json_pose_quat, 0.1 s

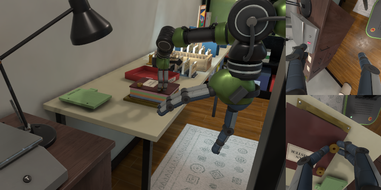R 293 -369 893, -1 1 -100, -17 99 1, 17, tips 0 -17 145, 12 17 146, -12 17 146. L 232 219 1027, 59 -1 -81, -81 0 -59, 126, tips 0 75 145, 12 -74 147, -12 -74 147. Base. Camera 306 674 1286, 6 -92 -39, -100 -8 3
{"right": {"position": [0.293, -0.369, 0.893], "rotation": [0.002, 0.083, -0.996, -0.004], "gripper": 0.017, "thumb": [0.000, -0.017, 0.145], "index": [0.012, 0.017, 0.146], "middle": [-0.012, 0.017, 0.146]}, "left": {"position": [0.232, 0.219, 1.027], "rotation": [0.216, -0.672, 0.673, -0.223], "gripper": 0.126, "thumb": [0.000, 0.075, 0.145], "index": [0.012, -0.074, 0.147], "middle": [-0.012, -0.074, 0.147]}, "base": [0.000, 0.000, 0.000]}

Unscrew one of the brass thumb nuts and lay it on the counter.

{"right": {"rotation": [0.003, 0.297, -0.955, -0.002], "gripper": 0.020, "thumb": [0.000, -0.019, 0.145], "index": [0.012, 0.019, 0.146], "middle": [-0.012, 0.019, 0.146]}}
